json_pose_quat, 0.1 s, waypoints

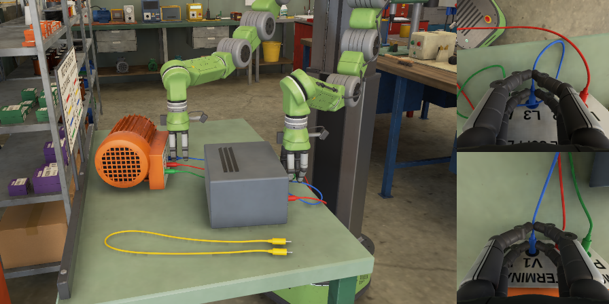R 641 -69 53, 0 0 -100, 62 79 0, 0, tips 18 -6 147, 18 8 147, -18 10 146, -18 -12 146. L 512 281 55, 0 0 -100, 59 81 0, 0, tips 18 3 148, 18 -7 148, -18 -11 147, -18 11 146. Base. Camera 1353 949 558, -62 -69 -37, -74 67 -1
{"right": {"position": [0.641, -0.069, 0.053], "rotation": [0.001, 0.326, 0.945, -0.001], "gripper": 0.000, "thumb": [0.018, -0.006, 0.147], "index": [0.018, 0.008, 0.147], "middle": [-0.018, 0.010, 0.146], "ring": [-0.018, -0.012, 0.146]}, "left": {"position": [0.512, 0.281, 0.055], "rotation": [0.001, 0.309, 0.951, 0.000], "gripper": 0.000, "thumb": [0.018, 0.003, 0.148], "index": [0.018, -0.007, 0.148], "middle": [-0.018, -0.011, 0.147], "ring": [-0.018, 0.011, 0.146]}, "base": [0.000, 0.000, 0.000]}

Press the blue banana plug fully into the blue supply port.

{"right": {"position": [0.642, -0.071, 0.052], "rotation": [0.002, 0.330, 0.944, -0.001], "thumb": [0.018, 0.024, 0.126], "index": [0.018, -0.036, 0.114], "middle": [-0.018, -0.031, 0.116], "ring": [-0.018, 0.028, 0.119]}, "left": {"position": [0.510, 0.283, 0.054], "thumb": [0.018, -0.006, 0.144], "index": [0.018, 0.005, 0.143], "middle": [-0.018, 0.000, 0.143], "ring": [-0.018, 0.002, 0.143]}, "base": [0.000, 0.000, -0.001]}
